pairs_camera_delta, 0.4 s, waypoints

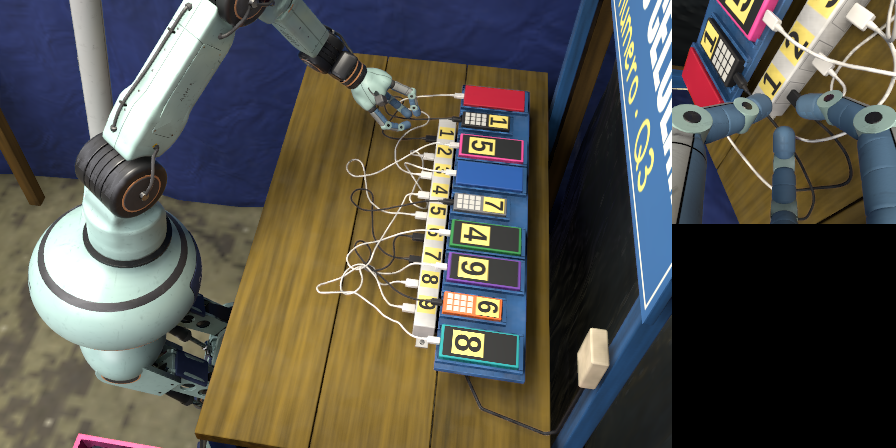R 162 -239 1612, 77 47 44, -63 41 66, 21, tips 0 -19 146, 16 10 145, -15 9 145. Base. Camera 1232, -1 -62 -78

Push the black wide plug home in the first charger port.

position x=+18 y=+17 z=+29 rotation rx=+0.2 ry=+1.4 rz=-1.2 grip=+3 thumb thumb_x=+0 thumb_y=-1 thumb_z=+0 index index_x=+1 index_y=+1 index_z=+1 middle middle_x=-2 middle_y=+1 middle_z=+1 | base forward=+0 left=+0 turn_left=+0.0
